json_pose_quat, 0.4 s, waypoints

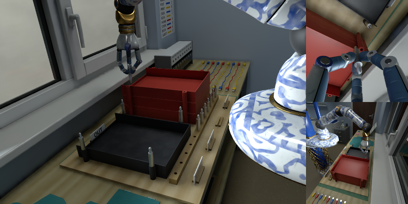R 654 -158 228, 6 0 -100, 100 0 6, 8, tips 0 -11 146, 11 6 146, -11 6 146. Base. Camera 152 642 519, 41 -81 -42, -90 -42 -8
{"arm": {"position": [0.654, -0.158, 0.228], "rotation": [0.020, 0.705, 0.708, 0.023], "gripper": 0.008, "thumb": [0.000, -0.011, 0.146], "index": [0.011, 0.006, 0.146], "middle": [-0.011, 0.006, 0.146]}, "base": [0.000, 0.000, 0.000]}

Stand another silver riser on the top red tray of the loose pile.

{"arm": {"position": [0.678, -0.168, 0.216], "rotation": [0.024, 0.705, 0.709, 0.028], "gripper": 0.000, "thumb": [0.000, 0.002, 0.138], "index": [-0.007, -0.004, 0.134], "middle": [0.007, -0.004, 0.134]}}
